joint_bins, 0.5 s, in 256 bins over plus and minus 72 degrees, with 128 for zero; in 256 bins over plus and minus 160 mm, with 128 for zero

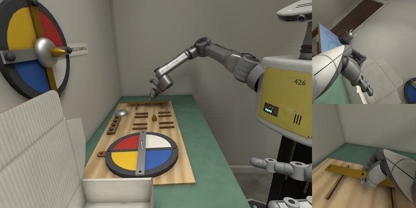R joints 100 109 -127 101 -134 58 -29, 468 -734 41, 55 -16 -82, -28 -96 0, 14, tips 15 28 134, 16 70 136, 7 47 72, -11 44 63. L joints 5 29 26 144 -152 59 -81, 538 295 250, 81 -59 2, -58 -81 -9, 104, tips 9 10 133, 25 -112 135, 6 -113 135, -11 -113 131. Torso joints 651. Base. Camera 747 447 452, -26 -90 -34, -96 29 -4

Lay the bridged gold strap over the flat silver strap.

134 137 140 131 135 139 111 0 128 128 128 128 128 128 128 129 125 127 129 126 128 128 128 128 128 128 128 255 128 128 128 128 128 128 128 128 128 128 128 128 128 128 128 128
